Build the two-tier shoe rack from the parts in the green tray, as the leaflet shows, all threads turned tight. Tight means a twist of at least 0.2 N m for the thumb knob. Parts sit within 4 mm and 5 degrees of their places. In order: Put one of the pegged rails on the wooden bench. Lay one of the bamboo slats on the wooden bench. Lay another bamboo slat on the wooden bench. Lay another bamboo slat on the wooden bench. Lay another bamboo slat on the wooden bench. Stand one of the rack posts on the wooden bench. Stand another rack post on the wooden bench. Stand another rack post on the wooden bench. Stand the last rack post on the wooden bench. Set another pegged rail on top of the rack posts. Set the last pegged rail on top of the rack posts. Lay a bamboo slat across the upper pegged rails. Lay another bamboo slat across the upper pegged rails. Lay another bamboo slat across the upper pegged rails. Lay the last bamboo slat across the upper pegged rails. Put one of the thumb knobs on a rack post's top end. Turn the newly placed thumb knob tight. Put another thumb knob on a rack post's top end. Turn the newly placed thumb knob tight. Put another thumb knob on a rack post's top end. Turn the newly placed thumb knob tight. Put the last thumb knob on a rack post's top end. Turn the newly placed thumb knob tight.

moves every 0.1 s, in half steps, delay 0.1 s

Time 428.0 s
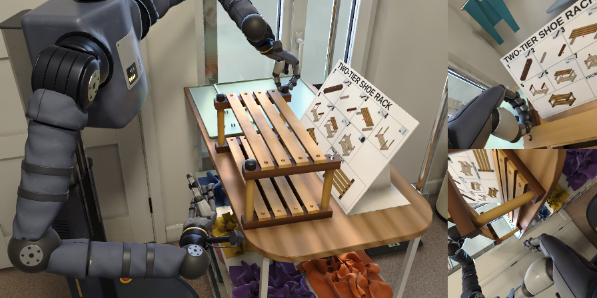C533 R484670469480444580531574560096t515488623i521606624m504606625r487607622l472604602e408658403 L545650567500600500409500459019t515470624i524436625m506435625r490457555l478458551e484579624

hold
L500502500
L502504501500508500500
L501504503500544500500
L500504504500582500500
L498504506500592500500
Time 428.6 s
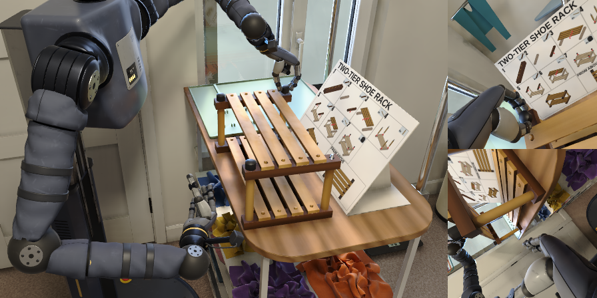C533 R484670469480444580531574560096t515488623i521606624m504606625r487607622l472604602e408658403 L546650567500600500402500479019t516470624i524436625m506435625r490457555l478458551e481580626

L499504504500584500500
L499504502500578500500e464504514
L502504501500574500500t498485495
L502504501500570500500
L501504503500568500500e502510501
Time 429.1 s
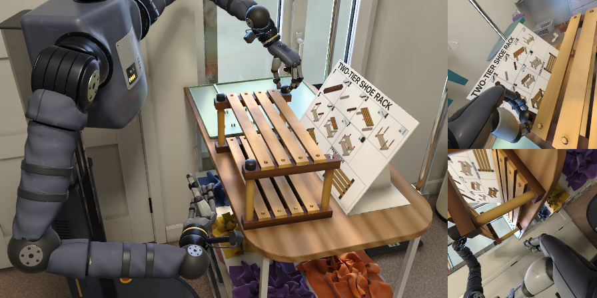C533 R484670469480444580532574560096t515488623i521606624m504606625r487607622l472604602e408658403 L545650567500600501414500551019t516470624i524436625m506435625r490457555l478458551e468582633

L500504504500566500500
L501504503499570502500
L502502501497574501500
L503502499498576499500
L502502501500588500500
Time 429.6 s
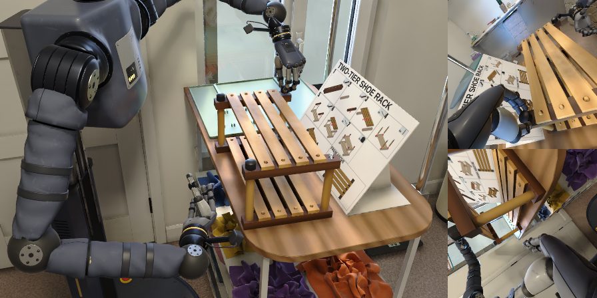C533 R484670469480444580531574560096t515488623i521606624m504606625r487607622l472604602e408658403 L546650568500600500461500592019t515470624i524436625m506435625r490457555l478458551e472584631

L502502501500604500500
L503502499499614502500e587496442
L503502497499616502500
L503502497502618501500
L501502498502618501500e577498425
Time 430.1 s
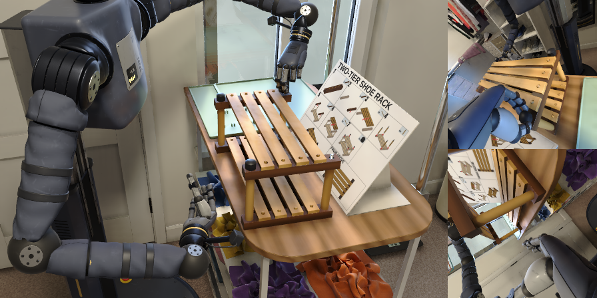C533 R484670469480444580531574560096t515488623i521606624m504606625r487607622l472604602e408658403 L546651568501600500554500584019t515470624i524436625m506435625r490457555l478458551e491584619

L501502498502618501500
L501502498502618501500e552492434
L501502498502620501500
L501500498502616501500t499486496i499506498m500506498e531486454
L501498498501580503500t500494498i500503499m500503499
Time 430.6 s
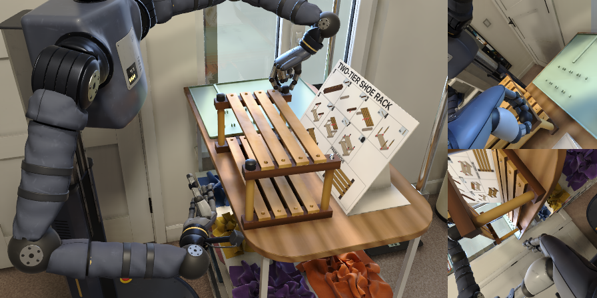C533 R484670469480444580531574560096t515488623i521606624m504606625r487607622l472604602e408658403 L546651567501600500600499491019t515470624i524436625m506436625r490457555l478458551e507583602

L500496500502534501500t500501500i500499500m500499500
Lt500502500i500498500m500499500
Lt500503500i500497500m500497500
hold
hold
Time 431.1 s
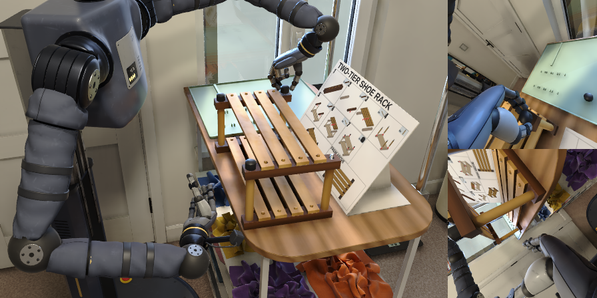C533 R484670469480444580531574560096t515488623i521606624m504606625r487607622l472604602e408658403 L546650567501600500594499467025t515473624i524433625m506433625r490457555l478458551e509581599

Lt500501500r500502504l500501503
Lt500501500i500499500
L500492500r500502507l501502506
L500482500r500500504l501500503
L498482499r500500504l500500503
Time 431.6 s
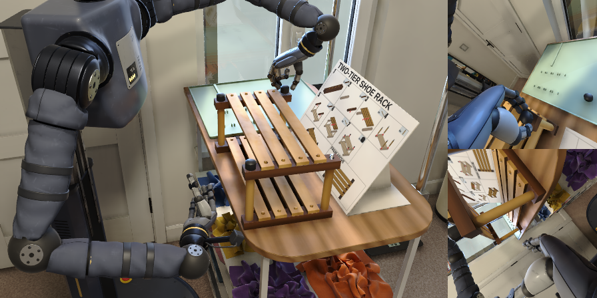C533 R484670469480444580531574560096t515488623i521606624m504606625r487607622l472604602e408658403 L546649567501600500594499467028t515475624i524432625m506432625r490459562l478460556e509581599

Ll500500502
Lr500500502
Lr500500502
L502500501500498500500t500498500i500501500m501502500r500501502l501501502
L502500501500462500500t500496500i500504500m501504500
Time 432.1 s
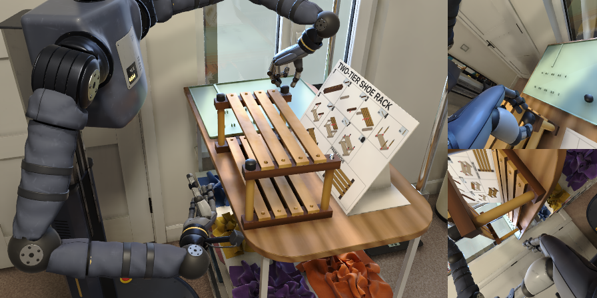C533 R484670469480444580531574560096t515488623i521606624m504606625r487607622l472604602e408658403 L546647567501600500594499467028t515475624i524432625m506432625r490459565l478460558e508580599

L500500500500416500500t500496500m500504500e487510521
L499500502500392500500t500496500i500504500m500504500
L499500504498386499500i499500500m500501500e462508554
L499500504498384499500t499500500i499500500m500501500
L497498501498384499500t500497499i500501500m500502499e435502571
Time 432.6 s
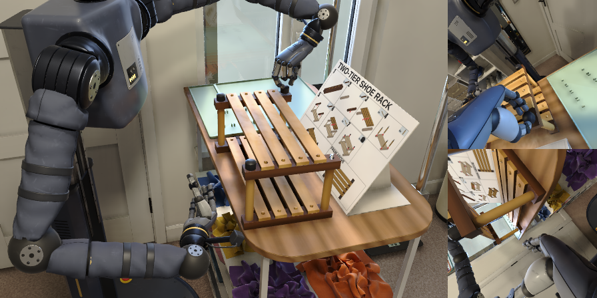C533 R484670469480444580531574560096t515488623i521606624m504606625r487607622l472604602e408658403 L546647567501600501588499547018t515470624i524436625m507436625r490460566l479461560e503582607

L497500501498384499500t501494498i500503499m500504499r500500498l500499498
L497500501498384499500r500500497l500500497
L497500501498384499500i500502500r500500497e412502566
L497500501499386497500t500499500r500500497l500499498
L498500499499398497500t500499500i500501500r500499498
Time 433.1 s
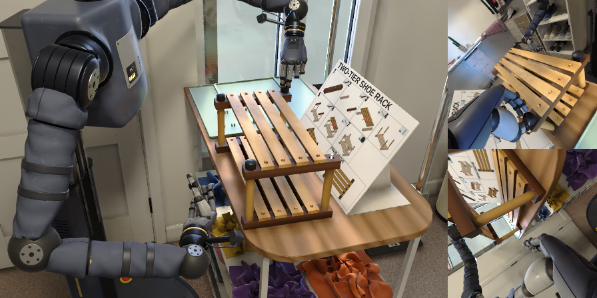C533 R484670469480444580531574560096t515488623i521606624m504606625r487607622l472604602e408658404 L546647568500600501501499600010t516464622i524439625m507440624r490460563l479461557e484583625

L498500499499410497500t499505502i500499501m500497501r500500503l500500503
L498500499499418497500i500498501r500500502l500500502
L499500497498424499500r500500502l500500502e462496515
L499500497498428499500r500500502l501500501
L499500497500430500500
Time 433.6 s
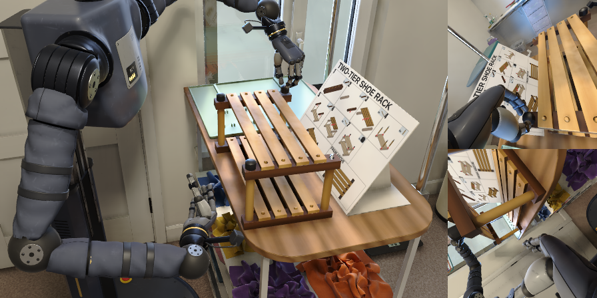C533 R484670469479444580531574560096t515488623i521606624m504606625r487607622l472604602e408658404 L546647567500600500429500571016t515469624i524437626m507437625r490460565l478460558e469583633

L498500499500428500500r500500501e497508503
L500500500501426498500
L502500501501424498500
L503500499500416500500m500501500
L501500498500404500500
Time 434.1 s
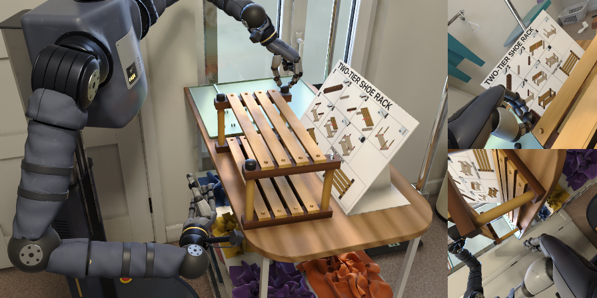C533 R484670469480444580531574560096t515488623i521606624m504606625r487607622l472604602e408658403 L545647567500600500401500510017t515469624i524437626m507437625r490460566l479461559e469584632

L501500496500394500500
L503500497500388500500e598482437
L503500499502386501500
L503500499502384501500
L501500498501384503500e576498427
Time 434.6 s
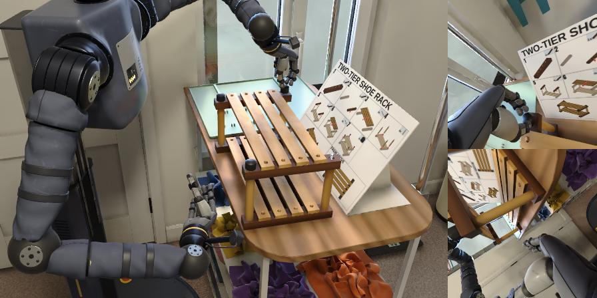C533 R484670469480444580531574560096t515488623i521606624m504606625r487607622l472604602e408658403 L546647567501600499437501422016t515469624i524437626m507437625r490460566l479461559e491581619

L498502499500384504500e567476423
L498500499501406503500e546458437
L499498497502450501500
hold
hold
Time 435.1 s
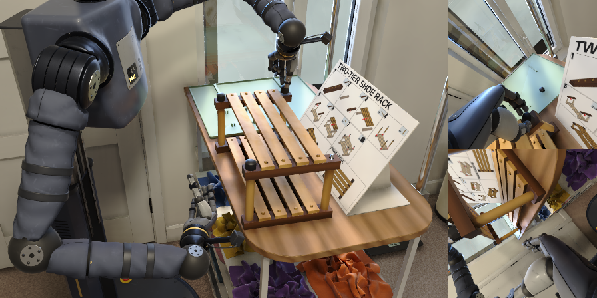C533 R484670469480444580531574560096t515488623i521606624m504606625r487607622l472604602e408658403 L546647567501600501508501400016t515469624i524437626m507437625r490460566l479461559e505576604

hold
hold
L500508500
L500514500500508500500
L500512500500548500500e487496516
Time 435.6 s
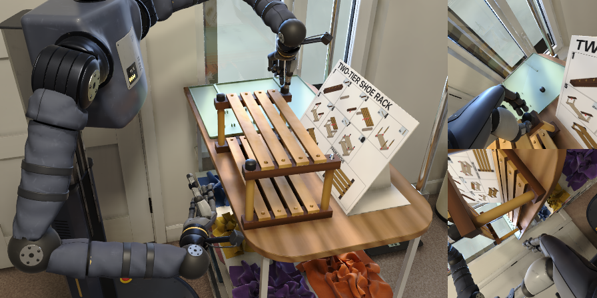C533 R484670469480444580531574560096t515488623i521606624m504606625r487607622l472604602e408658403 L546648567501600501507501400016t515469624i524437626m507437625r490460566l479461559e505576603

L499508502499590502500e463484544
L499508502499612502500e445488562
L499508504499616502500t499501500e431502572
L497508501500618500500e418514577
L497508501500616500500e403536582
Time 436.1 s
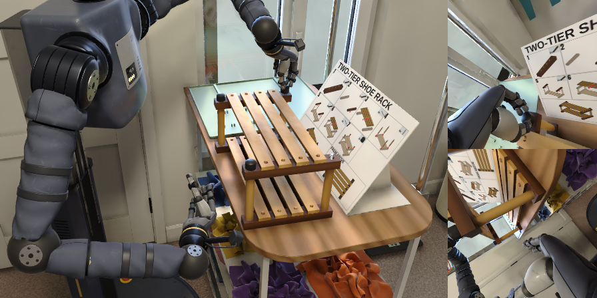C533 R483670469479444580532574560096t515488623i521606624m504606625r487607622l472604602e408658403 L546649567500600500429500430016t516469624i524437626m506437625r490460566l479461559e495574615

L497508501500612500500t499501501e400540574
L499506504500606500500e410532555
L499506504500594500500
L499508502498582499500t498502500i500501499
L499508502498576499500
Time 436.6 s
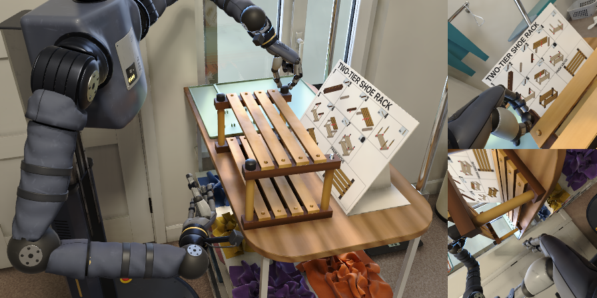C533 R483670469479444580532574560096t515488623i521606624m504606625r487607622l472604602e408658403 L545648567500600501401500517016t516469625i524437626m506437625r490460566l479461559e472582631

L500508504500572500500m499500501
L500508504500570500500
L501506503500568500500i500500501
L503506503497570501500
L503508503497574501500m501499501
